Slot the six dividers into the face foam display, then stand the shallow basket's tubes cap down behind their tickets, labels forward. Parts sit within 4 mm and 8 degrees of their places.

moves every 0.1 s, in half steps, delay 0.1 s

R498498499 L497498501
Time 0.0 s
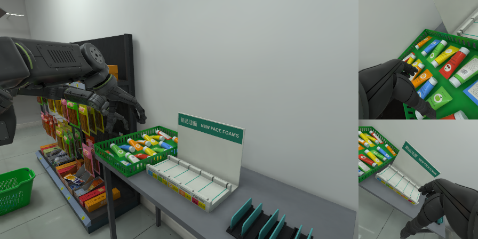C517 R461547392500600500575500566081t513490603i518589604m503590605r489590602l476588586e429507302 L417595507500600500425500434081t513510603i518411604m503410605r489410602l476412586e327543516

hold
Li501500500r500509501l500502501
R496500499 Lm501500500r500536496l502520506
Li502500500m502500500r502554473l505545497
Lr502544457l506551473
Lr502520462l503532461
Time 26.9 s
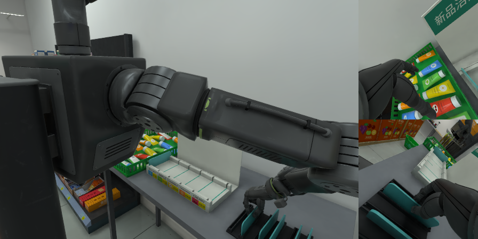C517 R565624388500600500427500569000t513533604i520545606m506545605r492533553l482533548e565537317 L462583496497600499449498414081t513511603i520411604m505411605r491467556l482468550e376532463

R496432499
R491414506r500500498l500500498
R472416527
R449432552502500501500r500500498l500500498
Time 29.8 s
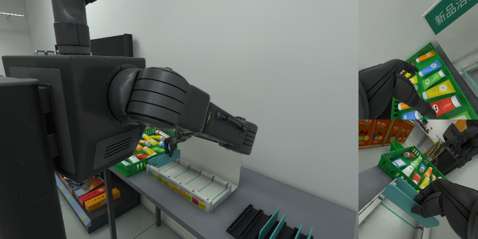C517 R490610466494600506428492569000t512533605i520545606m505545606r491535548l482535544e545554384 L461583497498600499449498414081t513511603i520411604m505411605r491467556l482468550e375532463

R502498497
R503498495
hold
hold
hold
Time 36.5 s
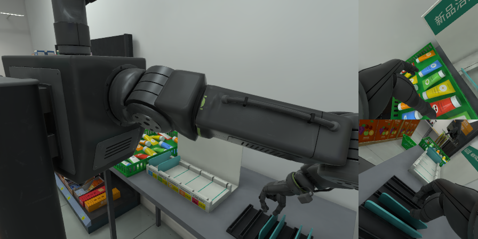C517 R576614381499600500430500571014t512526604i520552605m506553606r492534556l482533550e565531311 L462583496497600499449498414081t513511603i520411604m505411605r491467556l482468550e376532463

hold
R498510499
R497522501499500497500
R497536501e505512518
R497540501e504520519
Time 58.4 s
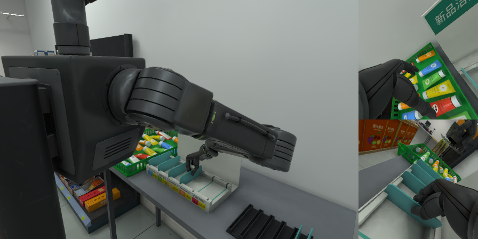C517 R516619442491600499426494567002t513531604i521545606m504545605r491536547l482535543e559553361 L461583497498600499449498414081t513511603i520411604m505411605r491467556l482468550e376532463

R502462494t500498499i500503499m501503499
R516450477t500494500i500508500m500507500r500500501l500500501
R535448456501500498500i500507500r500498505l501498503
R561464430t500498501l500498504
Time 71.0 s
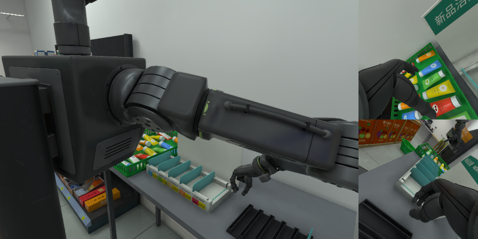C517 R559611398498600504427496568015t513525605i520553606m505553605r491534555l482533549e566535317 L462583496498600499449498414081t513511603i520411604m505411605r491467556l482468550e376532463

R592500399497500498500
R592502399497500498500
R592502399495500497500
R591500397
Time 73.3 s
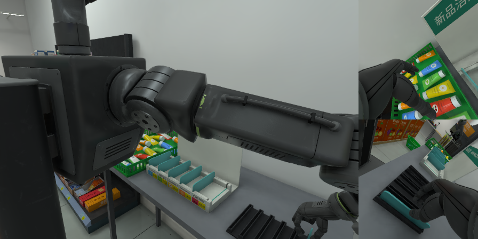C517 R593618361500600500427500569015t513525605i520553606m505553605r491534555l482533550e564533311 L462583496497600499449498414081t513511603i520411604m505411605r491467556l482468550e376532463

R498532499
R498520499
hold
hold
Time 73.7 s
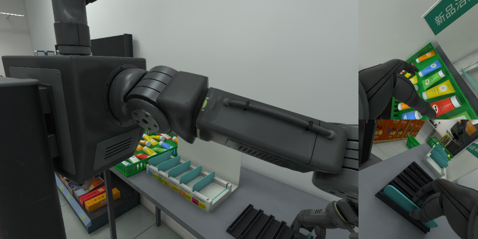C517 R593624361500600500427500569015t513525605i520553606m505553605r491534555l482533550e564536312 L462583496497600499449498414081t513511603i520411604m505411605r491467556l482468550e376532463

hold
Rt500503500i500496500m500497500
Rt500506500i500494500m500495500
Ri500493500m500495500
Rt500505500i500493500m500495500
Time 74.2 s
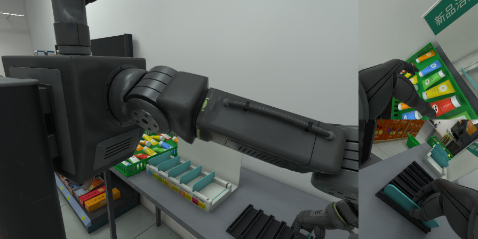C517 R593624361500600500427500569008t513529605i520549606m505549605r491534555l482533550e564536312 L462583496497600499449498414081t513511603i520411604m505411605r491467556l482468550e376532463

Rt500505500i500494500m500495500
Rt500505500m500495500
Rt500504498i499496498m500499499
Rt501510496i498495498m500498498r500500498l500500498
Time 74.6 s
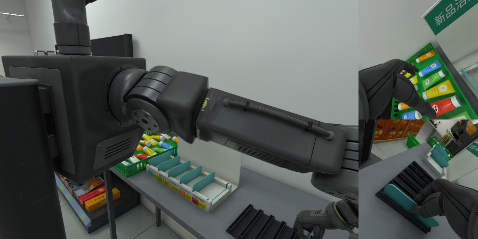C517 R593624361500600500427500569001t513531606i521544606m506544606r491534555l482533550e564536312 L462583496497600499449498414081t513511603i520411604m505411605r491467556l482468550e376532463

R497496498i498496498
R497482498t501510497i499498499r500500497
R497464501t501509497l500500498
R497438501502500501500
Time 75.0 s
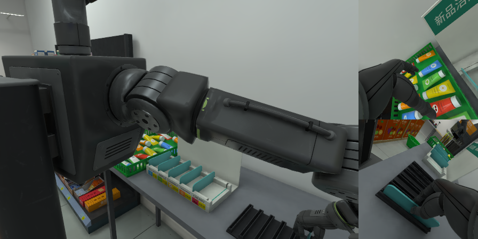C517 R593623361500600500427500569000t513531605i520543606m506544605r491534553l482533548e564536312 L462583496497600499449498414081t513511603i520411604m505411605r491467556l482468550e376532463

R493420503r500500498l501500498
R476416520
R459426542r500500498l500501498
R437450566501500503500
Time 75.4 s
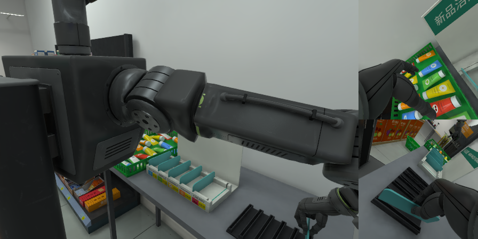C517 R592612362500600500427500569000t512531605i520542605m506545605r491534551l482533546e563528307 L462583496497600499449498414081t513511603i520411604m505411605r491467556l482468550e376532463

R423474583502500504500
R415490594t503509497i500499499r500501499l500501499
R411496596505502503500
R410498598505502503500
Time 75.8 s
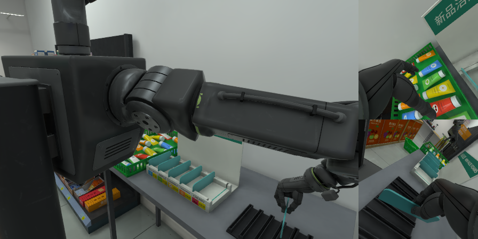C517 R580606375499600500427499569000t512531605i520542605m506545605r491534550l482534545e563527307 L462583496497600499449498414081t513511603i520411604m505411605r491467556l482468550e376532463

R409498595
R409498595503500502500m499497498r500501499
R411498596505500503500e511536551
R411498596
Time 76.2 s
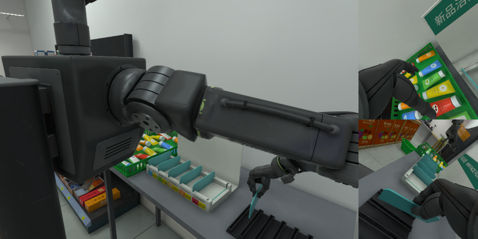C517 R565606392497600502428497569000t512531605i520542605m506545605r492535549l482535544e565532312 L462583496497600499449498414081t513511603i520411604m505411605r491467556l482468550e376532463

R412498595505502503500
R413498593
R417502588503500502500
R438514564503500502500
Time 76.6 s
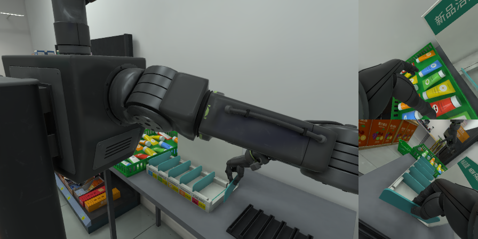C517 R550606409496600504429494570000t512531605i520542605m505545604r492536548l482535544e566539323 L462583497497600499449498414081t513511603i520411604m505411605r491467556l482468550e376531463

R462526537
R483524515
hold
hold
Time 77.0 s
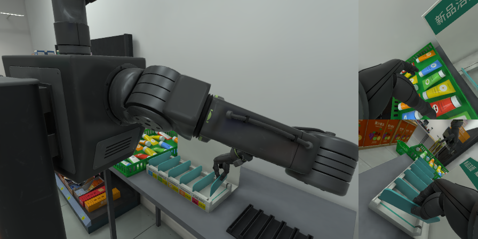C517 R542609418494600505429493570000t512531605i520542605m505545604r492536548l482535544e566545330 L461583497498600499449498414081t513511603i520411604m505411605r491467556l482468550e376531463

hold
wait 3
R501498498
hold
hold
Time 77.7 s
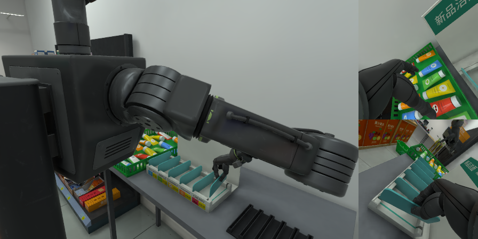C517 R542610418494600505429492570000t512531605i520542605m505545604r492536548l482535544e566545331 L462583497498600499449498414081t513511603i520411604m505411605r491467556l482468550e376531463

R499498497
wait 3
R498502499496506499500
R497506498494512498500
R496508499492520497500
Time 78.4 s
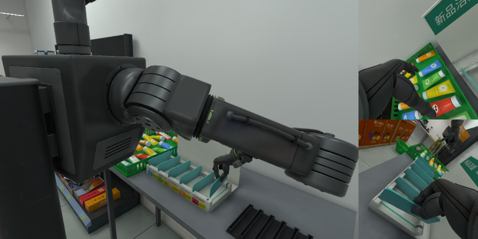C517 R542610418495600504431494572000t512531605i520542606m505545604r492536548l482535544e566545331 L462583496498600499449498414081t513511603i520411604m505411605r491467556l482468550e376531463

R496510499491522496500
R497514498492516497500
R497516498
R498514499
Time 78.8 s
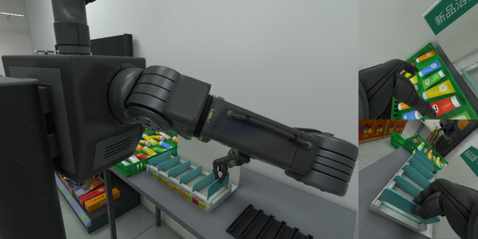C517 R541612417497600500438498578000t512531605i520542606m505545604r492536548l482535544e566545331 L461583496498600499449498414081t513511603i520411604m505411605r491467556l482468550e376531463

R498512499
hold
hold
hold
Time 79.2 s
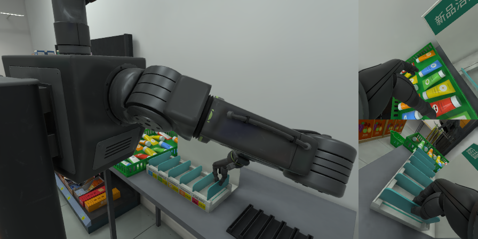C517 R541614417497600499438498579000t512531605i520542606m505545604r492536548l482535544e565546331 L462583497498600499449498414081t513511603i520411604m505411605r491467556l482468550e376531463

hold
Rt504519492i499495498m500494497r500500501l501499501
R498500499t506531484i497489495m499488494
R498510499t507537476i495484491m499484490r500500499l501500500
R497520498t507537476m498484490l500501499
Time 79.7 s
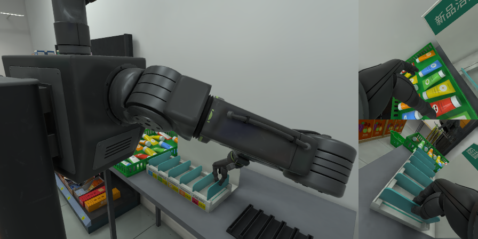C517 R541614418497600500438498579000t512533604i521542605m506544604r492536549l482534545e565546331 L462583497498600499449498414081t513511603i520411604m505411605r491467556l482468550e376531463

R497528498t507538476i494483492m497483490
R498528496i494482491l500500499
R499520497t508536477m498482489r500501499
hold
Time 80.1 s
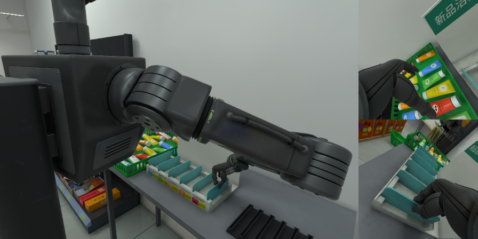C517 R541619417497600500438498579000t512534604i520543606m506545605r492536548l482535543e565548332 L461583496498600499449498414081t513511603i520411604m505411605r491467556l482468550e376531463

hold
hold
Rt506529485i495486494m498486492 L489498485504500498500t500497501i500505501m500503500
Rt502511496i498495498m499495498 L471496468509500494500t500492501i500511501m500508500
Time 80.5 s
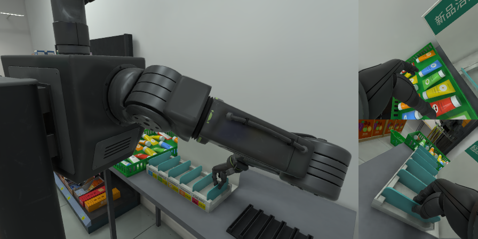C517 R541619417497600500438498579000t512534604i521543606m506545605r492536547l482535543e564548332 L461583496498600499449498414081t513511603i520411604m505411605r491467556l482468550e376531463

R498502499t500499500i499500500m500501500 L446494441517500490500t500488501i500514501m500512500
R498498496i499502500 L430492422521500483500t500488500i500512500m500512500
R499482497t500500499i500503500m501502500e506488499 L433490424520500485500t500489500i500511500m500512500
R499462497500502500500t500499499i501505501m500503500e509478494 L447490439516500487500t500494500i500504500m500510500
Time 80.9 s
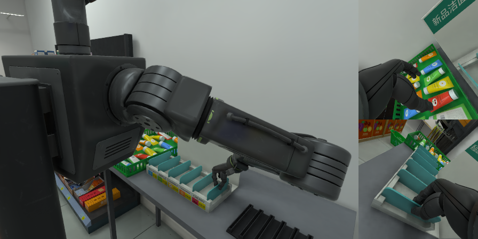C517 R541619417497600499438498579001t512531604i521543606m506546605r492536547l482535543e564548332 L453582487504599509449510415059t513497605i520427606m505424605r491467556l482468550e365532458

R502438494500510500500t501496500i501508500m500506500r500499501l500500501e511466484 L470494462t500493500i500504500m500505500
R506426492500520500500t501489500i500515498m500511500r500500503l500499503 Li500501500m500501500
R511426488500532500500t501486500i500517498m500514500r500499504 Lt501485499i500507499m500505499r500499498l501499498
R513434482500542500500t500490500i499513499m499509500l500498504 Lt500499500i500501500m500501500r500499500l501500500
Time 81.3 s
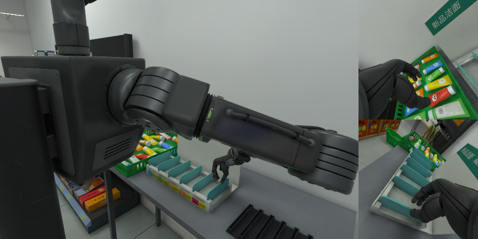C517 R542609417497600500444499583017t512524604i521553605m506555605r492536549l482534545e566543330 L448581481509598515450517415045t513489605i520432606m505431605r491467556l482468550e357531453

R514440480500546500500r500497504l500500503 Lt500490499i500505500m500507499r500500499l500500499
R513442478501548498500t500499500i499501500r500499504 Lt499505500i500498500m500499500r500500501l500500501
R515444479500548500500r500499503l500500501 Li500498500
R515444479498548499500l500500501
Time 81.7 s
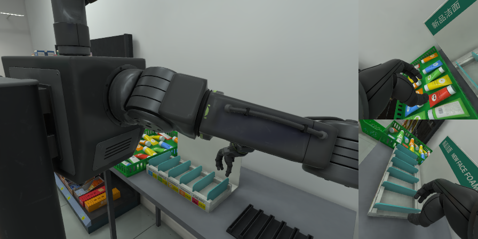C517 R545598413498600501469499595033t513517604i520562605m505561605r492534554l482534548e567536322 L448581481509599515450517415037t513484604i520435605m505435605r492466555l482467550e357531453

R516444480498550499500r500500501
R515444481498550499500i500500501l501499501
R514444480500550500500l501499501
R514444480500548500500
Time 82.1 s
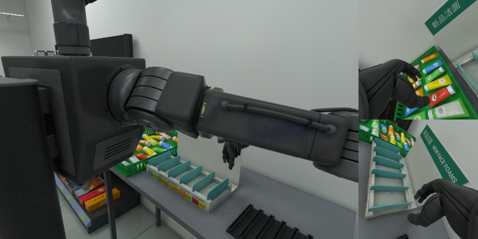C517 R548589410498600500498500600032t513517604i520562605m505561605r492534555l482533549e566531316 L448581481508599515450517415043t512488604i520433605m505433605r492466556l482467550e357531453

R515444479498548499500
R515444479498548499500
R515444479498548499500
R514444480499548497500
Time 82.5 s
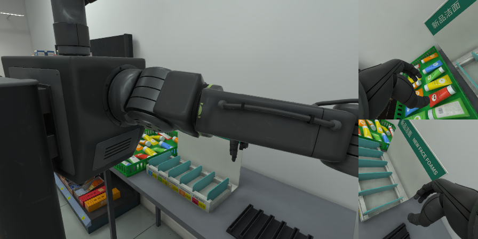C517 R550579407499600500527500596032t513517604i520562606m505561605r492534555l482533550e565527312 L448581481508599515450517415043t512488604i520433605m505433605r492466556l482467550e357531453

R513450482499542497500
R510460485501536498500
R507474490500522500500
R502488494
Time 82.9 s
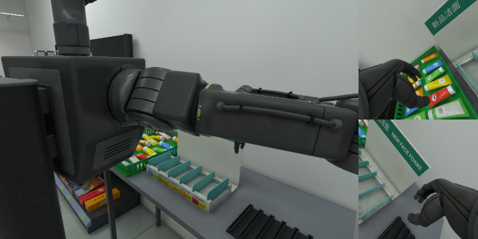C517 R553571404500600501549499587032t513517604i520562606m505561605r492534555l482533550e565525311 L448581481508599515450517415043t512488604i520433605m505433605r492466556l482467550e357531453

hold
hold
hold
B499506497
B496516493
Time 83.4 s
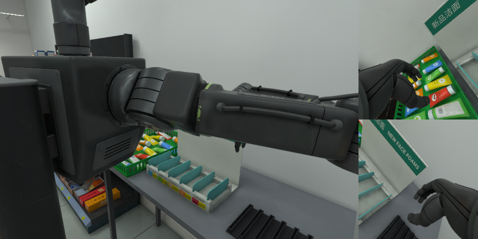C517 R553570404500600500551500586032t513517604i520562606m505561605r492534555l482533550e565525311 L448581481508599515450517415043t512488604i520433605m505433605r492466556l482467550e357531453

B494528488
B492538484
B490547480
B488554477
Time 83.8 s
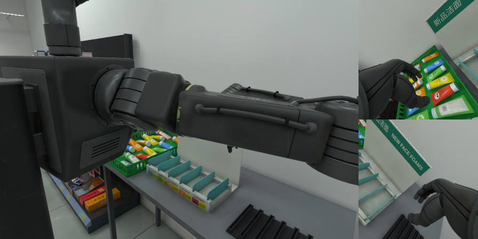C517 R545570403499600500554500584032t513517604i520562606m505561605r492534555l482533550e554525311 L443581484509599515447517417043t512488604i520433605m505433605r492466556l482467550e349531459

B487559474
B487562473
B487563472
L497500501 B487562473
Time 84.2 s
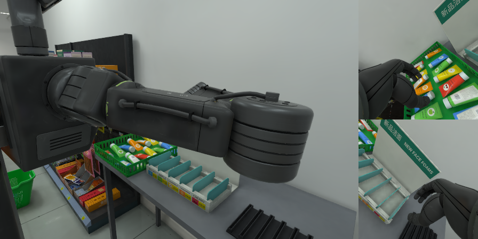C517 R524570404500600500560500580032t513517604i520562606m505561605r492534555l482533550e526525311 L428581492510599514441517421043t512488604i520433605m505433605r492466556l482467550e334531474

B488558475
B489552477
B491545480
B492536484
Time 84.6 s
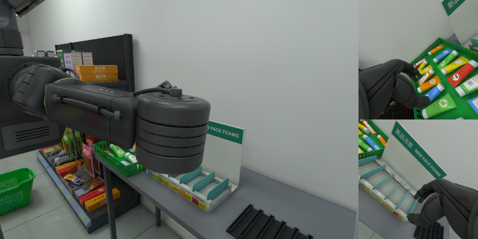C517 R502570407500600500566500575032t513517604i520562606m505561605r492534555l482533550e498525313 L414582502511599513435517426043t512488604i520433605m505433605r492466556l482467550e319531491

B494525489
B497513494
hold
hold
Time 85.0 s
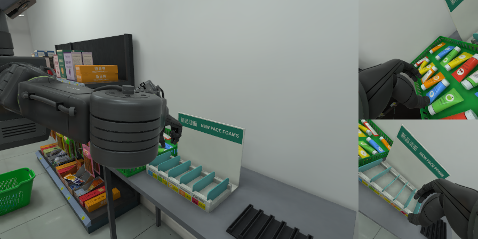C517 R493570408500600500569500572032t513517604i520562606m505561605r492534555l482533550e485525315 L408582507512599512432517429043t512488604i520433605m505433605r492466556l482467550e314531499

hold
hold
hold
hold
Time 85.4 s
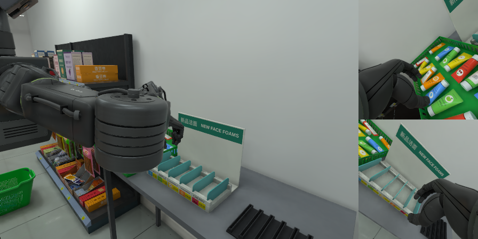C517 R494570407500600500569500572032t513517604i520562606m505561605r492534555l482533550e486525315 L409581506511599513432517429043t512488604i520433605m505433605r492466556l482467550e313531499

hold
hold
hold
L497512498496502502500
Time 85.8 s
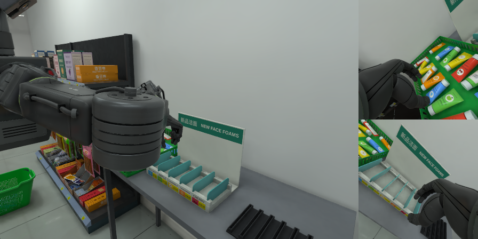C517 R494570408500600500569500572032t513517604i520562606m505561605r492534555l482533550e485525315 L408581506512599512432517429043t512488604i520433605m505433605r492466556l482467550e313531499

L493528495492504504500
L487554494485510507500
L482576490479514510500
L481594489472516512500
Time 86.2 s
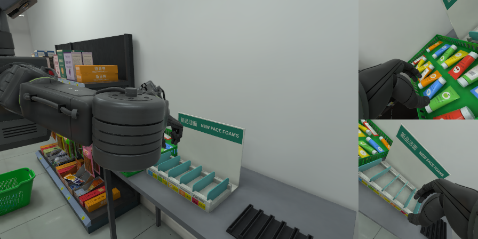C517 R494570408500600500569500572032t513517604i520562606m505561605r492534555l482533550e485525315 L408586506510599508430512430043t512488604i520433605m505433605r492466556l482467550e313532499

L479604488471516514500
L479604488471518514500
L482598487472516512500
L484578491479514510500
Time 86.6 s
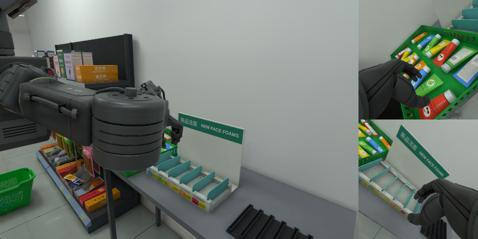C517 R494570408500600500569500572032t513517604i520562606m505561605r492534555l482533550e485525315 L404603503501600491423495437043t512488604i520433605m505433605r492466556l482467550e314535498

L489556492485510507500
L492530494
hold
hold
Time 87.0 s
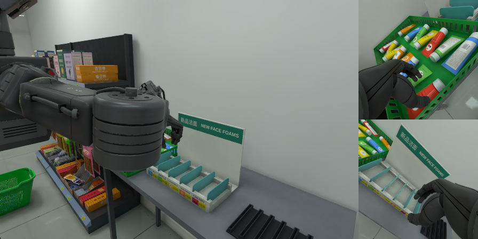C517 R494570408500600500569500572032t513517604i520562606m505561605r492534555l482533550e485525315 L402615502496598480419485443043t512488604i520433605m505433605r492466556l482467550e316538498

hold
hold
L502508501501498498500
L503518502502498497500e512504504
L505532503503498495500
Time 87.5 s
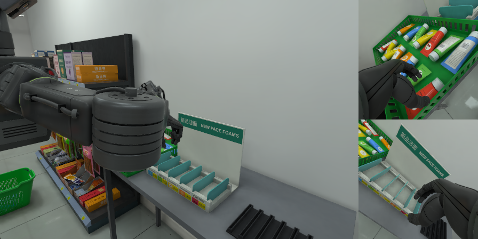C517 R494570408500600500569500572032t513517604i520562606m505561605r492534555l482533550e485525315 L402615502496598480419485443043t512488604i520433605m505433605r492466556l482467550e316538498

L504540505503498495500
L501540503503498495500
L500534500
L498520499
